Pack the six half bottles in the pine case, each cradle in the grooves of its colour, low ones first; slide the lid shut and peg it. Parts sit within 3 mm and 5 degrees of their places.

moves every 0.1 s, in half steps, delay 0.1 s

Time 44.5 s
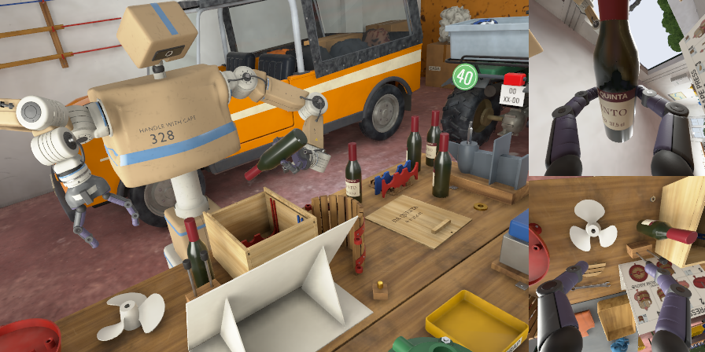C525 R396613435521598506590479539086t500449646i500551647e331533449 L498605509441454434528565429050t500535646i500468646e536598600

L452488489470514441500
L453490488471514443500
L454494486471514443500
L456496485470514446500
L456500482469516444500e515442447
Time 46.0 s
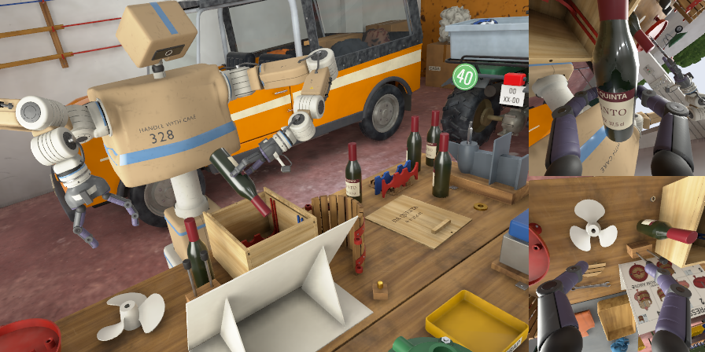C525 R396613435521598506590479539086t500449646i500551647e331533449 L466614495415548478487441420050t500534646i500468646e541555562

L486526473464524452500
L492530475466524455500
L496530477468524458500e469484456
L497528483476520468500
L498522489482514478500
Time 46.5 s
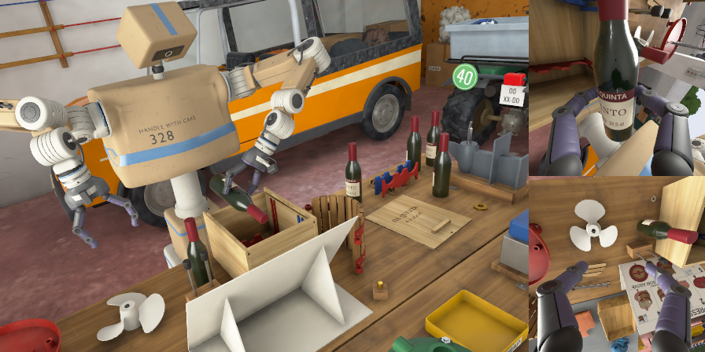C525 R396613435521598506590479539086t500449646i500551647e331533449 L463625487437574476443435450050t500534646i500467646e532545548

L502512496491506489500
hold
hold
L499492503500500500500
hold
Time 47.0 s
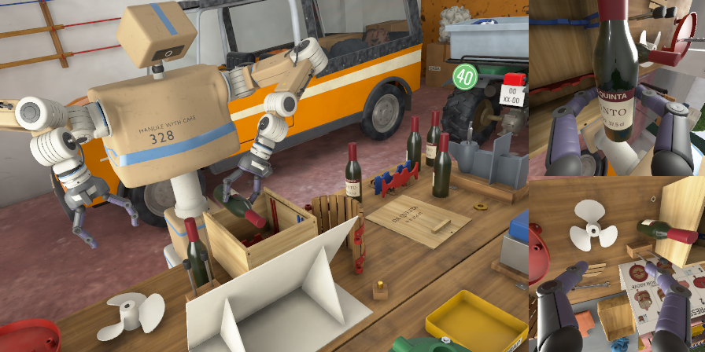C525 R396613435521598506590478539086t500449646i500551647e331533449 L463629485444578474433438459050t500534646i500467646e530545545

hold
hold
hold
L503494505
hold
hold
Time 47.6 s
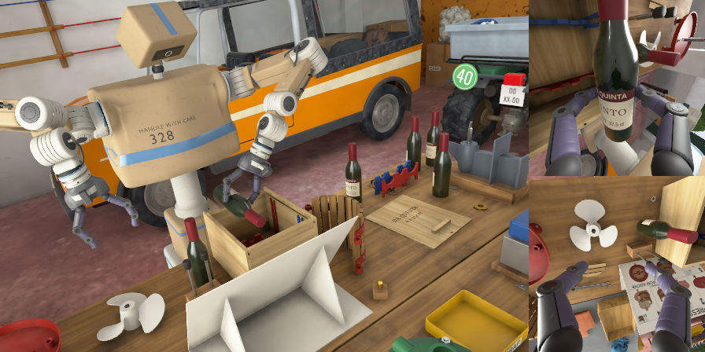C525 R396613435521598506590478539086t500449646i500551647e331533449 L463629485444578474433438459050t500534646i500467646e530544545

L500494504
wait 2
L500506500
L501522497
L500540500
L500554500
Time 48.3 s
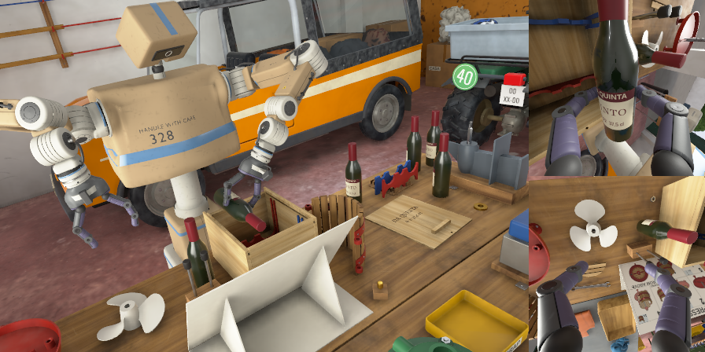C525 R396613435521598506590478539086t500449646i500551647e331533449 L463633484444578474433438459050t500534646i500467646e530547544

L499566503e501564486
L499570503
L498570501
L497568502
L497566502e490564492
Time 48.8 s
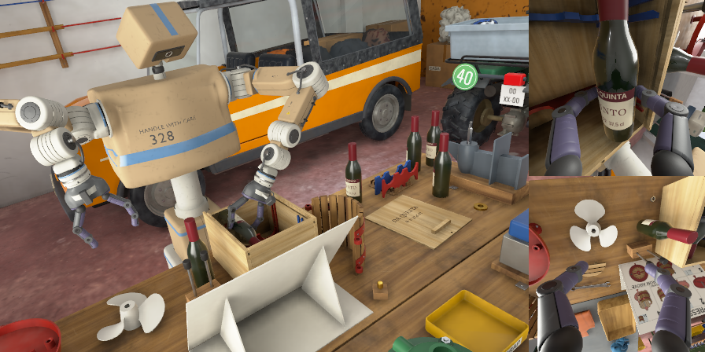C525 R396613435521598506590478539086t500449646i500551647e331534450 L463653484443578474433438459050t500534646i500467646e529562539

L498558501e490560495
L495544499e490544495
L490534499e487534489
L492522498e488522491
L496518500e489518493
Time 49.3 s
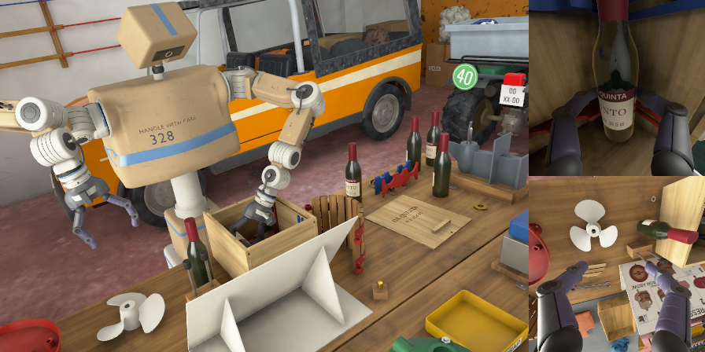C525 R396613435521598506590478539086t500449646i500551647e331534450 L461667483444578474433438459050t500534646i500467646e526576537

L498516501e490518495
L499514503e492514495
L501504502
hold
hold
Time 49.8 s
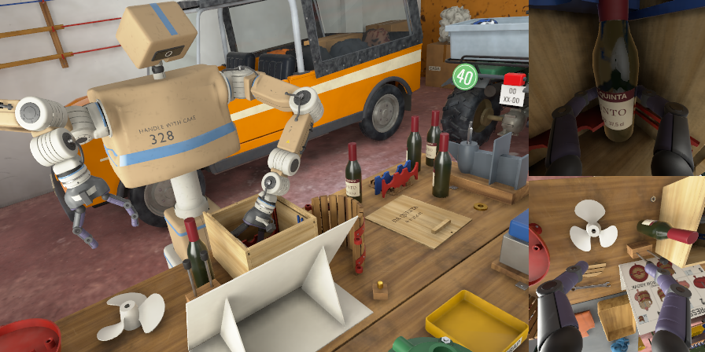C525 R396613435521598506590478539086t500449646i500551647e331534449 L460672482444578474433438459050t500534646i500467646e524579536

hold
L499500503t500482496i500528492
Lt500499500i500501500
L502500503t500502500i500498500
hold
Lt500501500i500499500
Lt500502500i500497500
Lt500503500
hold
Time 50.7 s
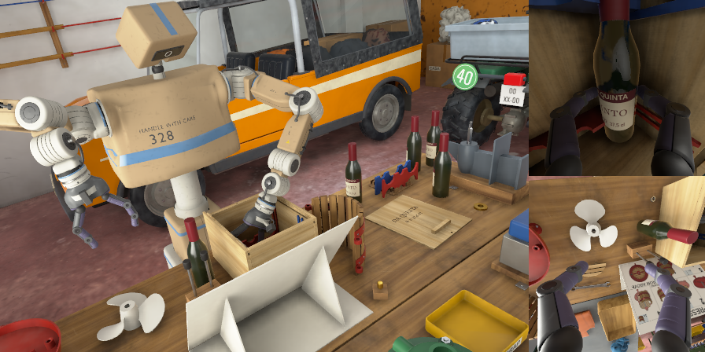C525 R396613435521598506590478539086t500449646i500551647e331533449 L460672482444578474433438459057t500538646i500465646e524580536

hold
Lt500501500i500498500
L499496503t500500499
Lt500500499i500499500
Lt500499500
hold
Lt500500501
L506490506
L515476510
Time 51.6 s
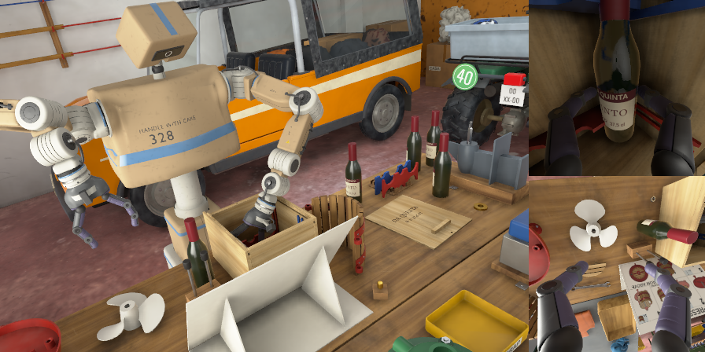C525 R396613435521598506590478539086t500449646i500551647e331533449 L460672482444578474433438459061t500539646i500461646e524580536

L518458510
L514442508
L511424510
L509402511
L511386510
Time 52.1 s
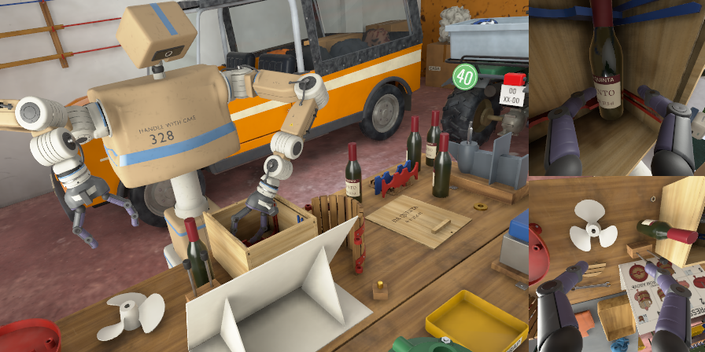C525 R396613435521598506590478539086t500449646i500551647e331533449 L464657485444578474433438459061t500539646i500461646e529571540

L511378510e515412526
L521384515502498496500t500512500i500488500
L539400526503494489500i500487500
L564422536503492482500i500489500
L586446546504490476500t500504500
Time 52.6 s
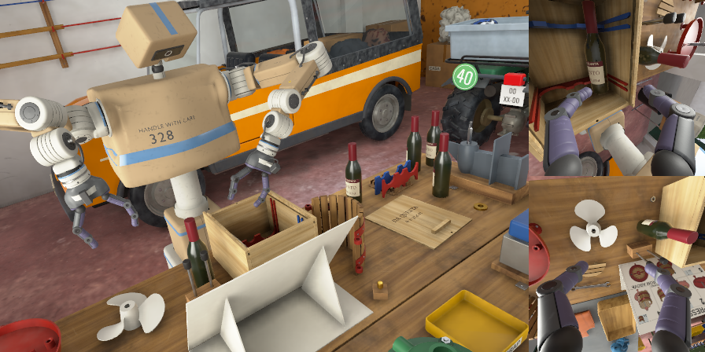C525 R396613435521598506590478539086t500449646i500551647e331533449 L471628489450582472431443456081t500549646i500452647e534548550

L600460550506488475500
L604466549508488474500
L604466549510490473500e497454553
L603464548514492473500
L604464545516492476500e494472534
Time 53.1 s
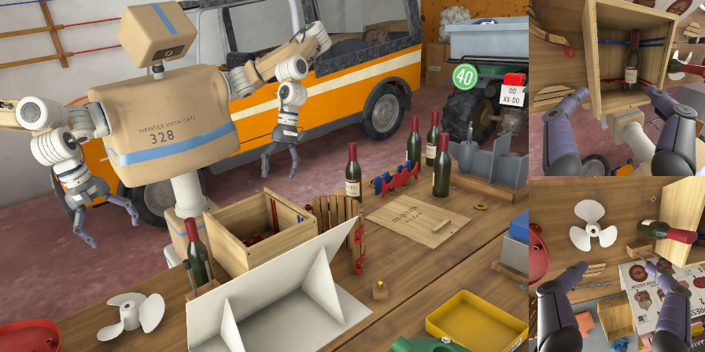C525 R396613435521598506590478539086t500449646i500551647e331533449 L499618502473593474425463446086t500552646i500449647e537535569

L596470543516494481500e500492523
L583480541515496486500e503500517
L560490534509498492500e507508515
L539496523e508512509
L517498513503500498500
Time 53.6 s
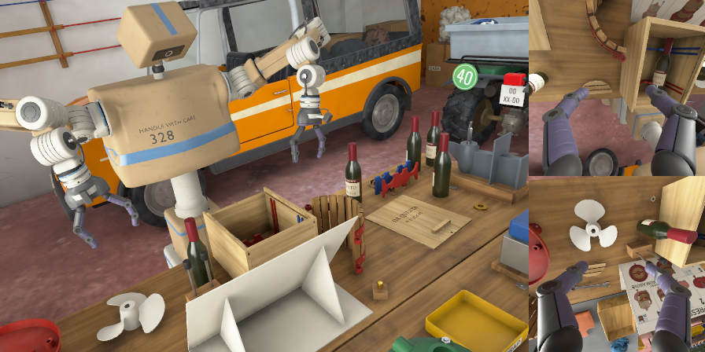C525 R396613435521598506590478539086t500449646i500551647e331533449 L521612513486597483424478439086t500552646i500449647e538533578

hold
hold
hold
hold
B500503502
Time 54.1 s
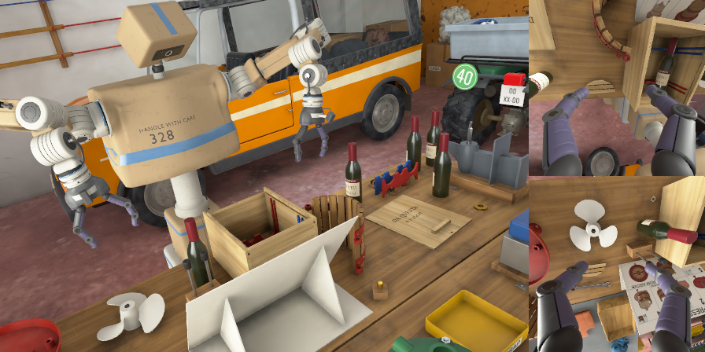C525 R396613435521598506590479539086t500449646i500551647e331533449 L522612513486598484423479439086t500552646i500449647e539533578

B501511506
B503523512
B504535519
B505545525
B506553530
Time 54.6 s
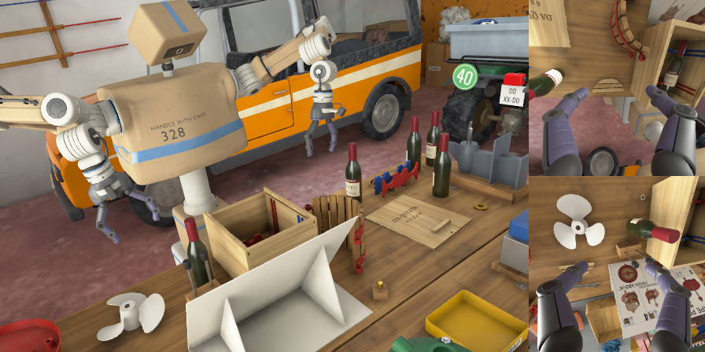C525 R412613439521598507588478543086t500449646i500551647e344533451 L535612524487598484426480436086t500552646i500449647e546533587

B506559533
B506563534
B506564535
B506560534
B506557532
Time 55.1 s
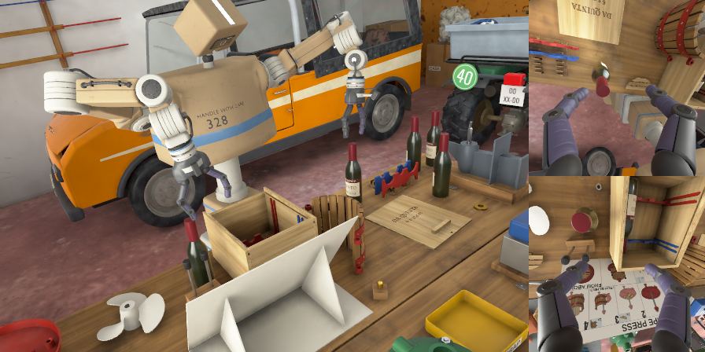C525 R456613457519598510582479554086t500449646i500551647e385533458 L567613556489598482435479427086t500552646i500449647e569533619

B506550528
B505541523
B503530517
B502519510
B501509504
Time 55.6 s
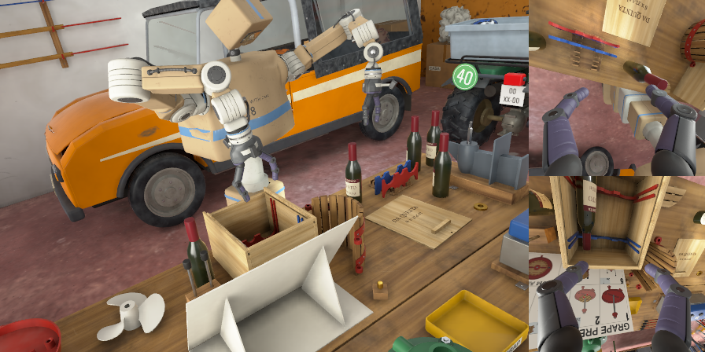C525 R485613471518598511577479561086t500449646i500551647e416533468 L587613580491598481442479421086t500552646i500449647e584533645

B503508505
B507517511
B512529517
B516539523
B519549528
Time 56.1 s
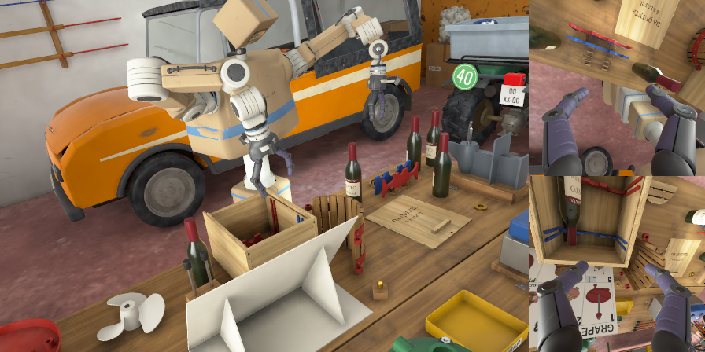C525 R499613476518598512574478564086t500449646i500551647e430533471 L596612589492598481445480419086t500552646i500449647e591533654

B521554531
B522557534
B522558535
B522558535
B520553532
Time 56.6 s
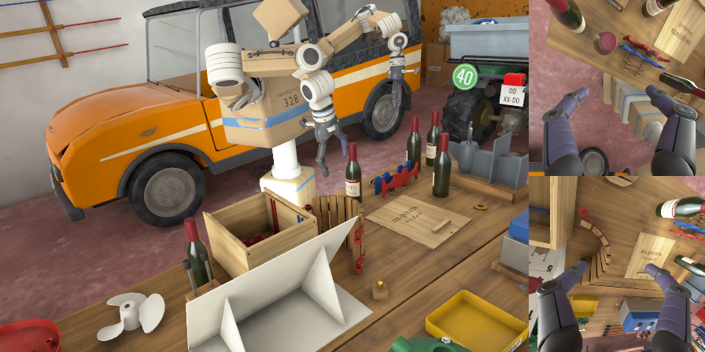C525 R542613497516598514565478573086t500449646i500551647e473533482 L625612621494598480456479413086t500552646i500449647e610533684

B519548529
B516541524
B512531518
B508519511
B503508505
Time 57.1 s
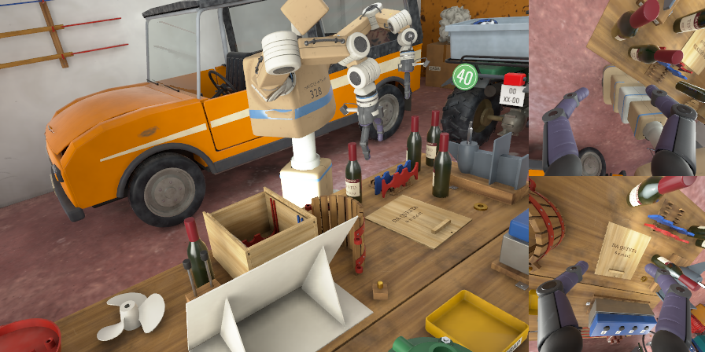C525 R572612516514598515559479578086t500449646i500551647e506533494 L643613647496598479464479409086t500552646i500449647e623533709

hold
hold
hold
hold
hold
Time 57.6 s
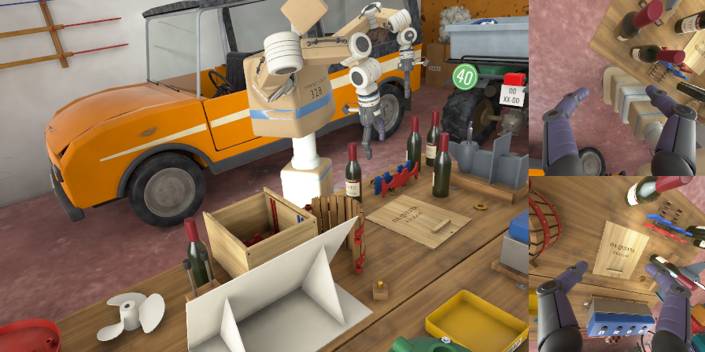C525 R573613516515598516558478578086t500449646i500551647e509533496 L643612647496598479464479409086t500552646i500449647e624533711

hold
hold
R520508507511508503500
R548522513523518507500
R568532520534528510500
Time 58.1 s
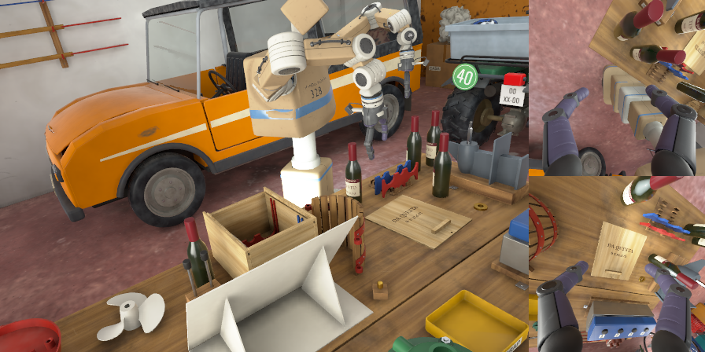C525 R576614517514597521562475575086t500449646i500551647e511534496 L642612647496598479464479409086t500552646i500449647e624533711

R580538524543536509500
R579540527546542507500
R572536527545542506500
R565532526544544504500
R559530528545546501500
